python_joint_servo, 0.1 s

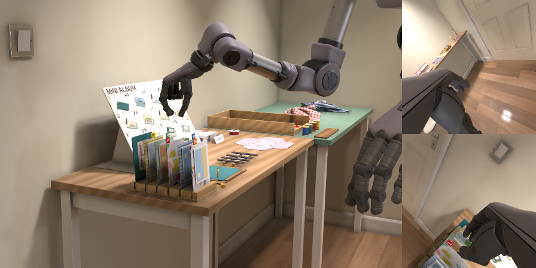R joints 10 4 100 -24 -81 43, 510 -375 232, 3 -5 -100, 71 -70 5, 16, tips 15 31 125, 22 63 126, 5 62 126, -11 41 66, -27 38 60. L joints 22 23 85 23 -71 -2, 593 425 239, 0 0 -100, -100 0 0, 96, tips 15 12 123, 26 -105 124, 5 -106 125, -16 -106 122, -40 -102 103. Torso joints 770. Base. Camera 1121 874 439, -47 -86 -19, -88 48 1
right.servo_j([0.171, 0.077, 1.742, -0.412, -1.411, 0.744])
right.gripper.move(0.016)
right.move_thumb(0.015, 0.031, 0.125)
right.move_index(0.022, 0.063, 0.126)
right.move_middle(0.005, 0.062, 0.126)
right.move_ring(-0.011, 0.041, 0.066)
right.move_little(-0.027, 0.038, 0.060)
left.servo_j([0.386, 0.395, 1.484, 0.405, -1.232, -0.035])
left.gripper.move(0.096)
left.move_thumb(0.015, 0.012, 0.123)
left.move_index(0.026, -0.105, 0.124)
left.move_middle(0.005, -0.106, 0.125)
left.move_ring(-0.016, -0.106, 0.122)
left.move_little(-0.040, -0.102, 0.103)
torso.move(0.770)
base.move(0.000, 0.000, 0.000)

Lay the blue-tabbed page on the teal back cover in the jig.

right.servo_j([0.156, 0.029, 1.742, -0.516, -1.430, 0.836])
right.gripper.move(0.006)
right.move_thumb(0.015, 0.036, 0.124)
right.move_index(0.022, 0.059, 0.125)
right.move_middle(0.005, 0.059, 0.125)
right.move_ring(-0.011, 0.041, 0.065)
right.move_little(-0.027, 0.038, 0.059)
